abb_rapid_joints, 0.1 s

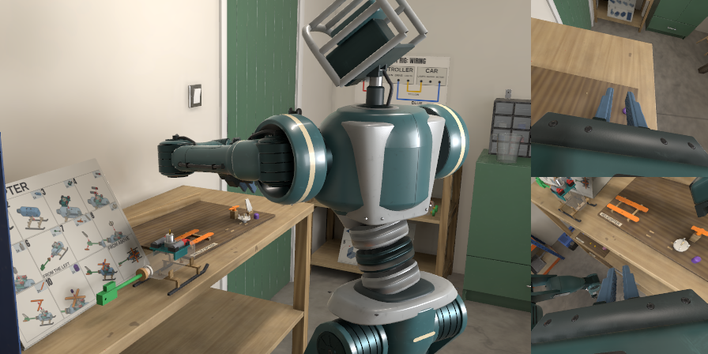R joints 65 52 -73 128 -100 52 -7, 379 -38 983, 15 69 -71, 98 -21 1, 12. L joints 82 20 -92 73 -84 39 -16, 608 -41 961, 33 -64 -70, -89 -46 1, 22. Torso joints 407. Base. Camera -877 867 1423, 81 -53 -24, -54 -84 2
T_ROB_R: MoveAbsJ [65.1,51.7,-73.3,127.5,-99.8,51.8,-6.6], vmax, fine, tool0;
T_ROB_R: g_MoveTo 12.4;
T_ROB_L: MoveAbsJ [82.3,20.3,-92.0,72.8,-84.0,38.5,-15.6], vmax, fine, tool0;
T_ROB_L: g_MoveTo 22.4;
Set_torso [407.2];
Set_base [0.0,0.0,0.0];

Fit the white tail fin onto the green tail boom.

T_ROB_L: MoveAbsJ [83.0,20.9,-93.9,73.7,-87.4,36.6,-8.9], vmax, fine, tool0;
Set_base [0.0,0.2,0.0];
